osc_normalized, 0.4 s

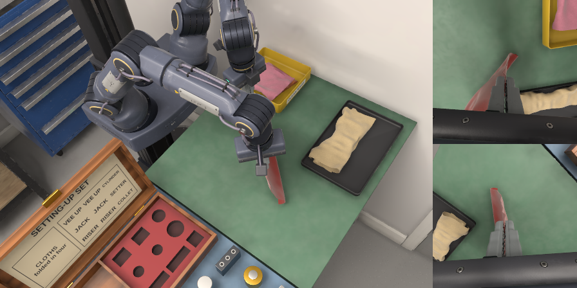R 600 -138 234, 3 10 -99, -70 -70 -9, 2. L 434 30 235, 6 7 -100, 23 97 8, 2. Camera 889 -548 1091, -41 38 -83, 78 62 -10

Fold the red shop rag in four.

[-0.132, -0.135, -0.184, -0.025, 0.023, -0.001, 1.00, -0.128, -0.134, -0.180, -0.024, 0.022, 0.001, 1.00]
